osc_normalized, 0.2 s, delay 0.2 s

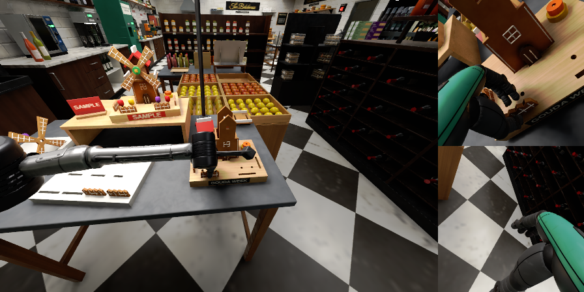R 278 -487 293, 1 0 -100, 78 -62 1, 96, tips 15 -12 123, 21 106 124, 4 106 125, -13 107 122, -28 104 102. L 501 -6 64, 4 4 -100, -100 1 -4, 21, tips 15 -29 125, 24 -65 126, 6 -65 125, -10 -41 65, -21 -39 59. Base. Head -4 30. Camera 164 -7 449, 77 -7 -63, -8 -100 1

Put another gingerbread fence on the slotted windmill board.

[0.000, 0.000, 0.000, 0.000, 0.000, 0.000, -1.00, 0.000, 0.000, 0.000, 0.000, 0.000, 0.000, 0.000, 0.000, 0.000, 0.000, 0.000, 0.000, 0.000, 0.000, 0.000, -0.008, 0.203, 0.095, 0.001, 0.011, -0.014, 0.42, 0.000, 0.000, 0.000, 0.000, 0.000, 0.000, 0.000, 0.000, 0.000, 0.000, 0.000, 0.000, 0.000, 0.000, 0.000, 0.000, 0.000, 0.000, 0.000, 0.000]
